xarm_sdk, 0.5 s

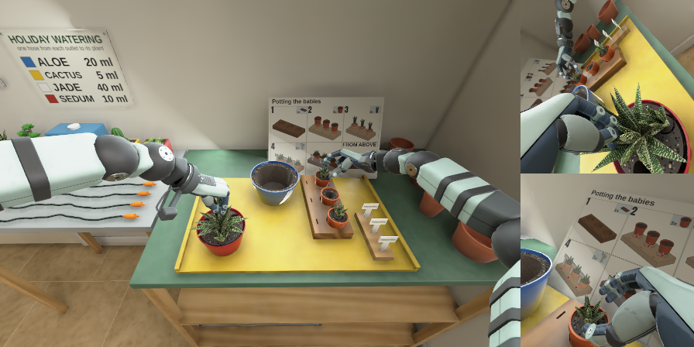R 678 -266 103, 9 64 -76, 98 8 19, 41, tips 13 12 104, 20 66 105, 5 65 105, -8 34 55. L 487 79 140, 5 3 -100, -33 94 1, 0, tips 14 -42 103, 21 -44 105, 5 -33 102, -8 -36 47. Base. Camera 140 -5 549, 76 -4 -65, -6 -100 0
right.set_servo_cartesian([677.8, -266.1, 103.1, 166.3, -38.3, 103.3])
right.set_gripper_position(429)
right.move_thumb(12.6, 12.2, 104.5)
right.move_index(20.3, 65.6, 105.2)
right.move_middle(5.0, 65.5, 105.5)
right.move_ring(-8.2, 34.1, 55.0)
left.set_servo_cartesian([486.7, 79.2, 140.2, 179.4, 3.1, -160.6])
left.set_gripper_position(0)
left.move_thumb(14.3, -42.2, 102.6)
left.move_index(21.0, -43.7, 105.3)
left.move_middle(4.6, -33.2, 101.9)
left.move_ring(-8.3, -36.5, 47.0)
base.move(0.0, 0.0, 0.0)

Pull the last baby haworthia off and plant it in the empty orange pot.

right.set_servo_cartesian([631.1, -225.4, 201.5, 159.1, -26.7, 117.8])
right.set_gripper_position(376)
right.move_thumb(12.6, 14.7, 104.5)
right.move_index(20.1, 63.0, 105.2)
right.move_middle(5.0, 63.3, 105.4)
right.move_ring(-8.2, 34.1, 56.0)
left.set_servo_cartesian([486.7, 79.1, 140.0, 179.5, 3.2, -160.6])
left.move_thumb(14.3, -53.8, 97.2)
left.move_index(17.8, -34.6, 101.3)
left.move_middle(3.7, -30.8, 100.4)
left.move_ring(-8.3, -35.7, 47.5)
